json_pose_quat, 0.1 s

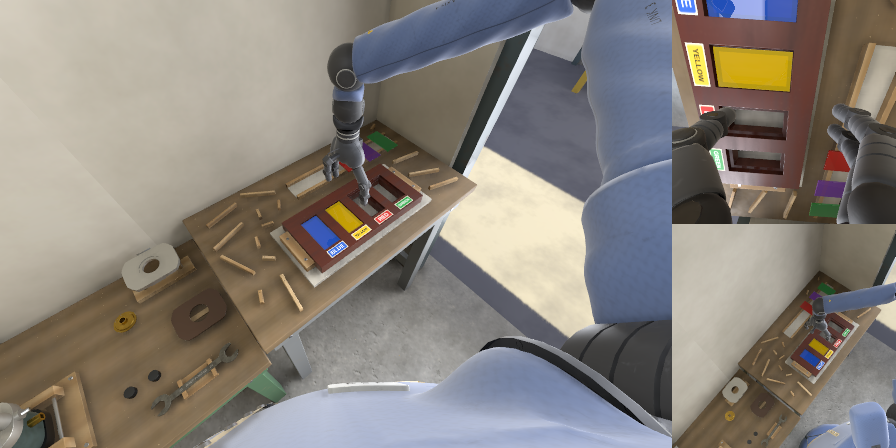R 734 -196 97, -3 -1 -100, 89 45 -3, 128, tips 0 -76 176, 15 74 178, -15 74 178. Base. Head -13 53. Camera 129 -23 743, 58 -13 -80, -23 -97 0
{"arm": {"position": [0.734, -0.196, 0.097], "rotation": [0.012, -0.526, -0.850, 0.013], "gripper": 0.128, "thumb": [0.000, -0.076, 0.176], "index": [0.015, 0.074, 0.178], "middle": [-0.015, 0.074, 0.178]}, "base": [0.000, 0.000, 0.000], "head": [-0.228, 0.926]}

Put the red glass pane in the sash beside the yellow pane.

{"arm": {"position": [0.798, -0.210, 0.096], "rotation": [0.006, -0.529, -0.848, 0.006]}, "head": [-0.228, 0.924]}
